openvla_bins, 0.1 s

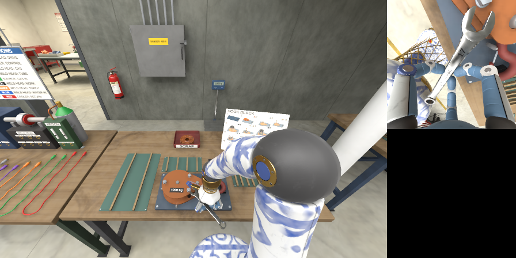R 63 350 646, -2 80 59, 79 -36 50, 16, tips 0 -21 133, 10 7 132, -13 8 132. Base. Camera 744, 0 -80 -60

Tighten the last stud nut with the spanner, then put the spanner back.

128 129 129 128 128 128 2 128 128 128 128 128 128 128 128 128 128 128 128
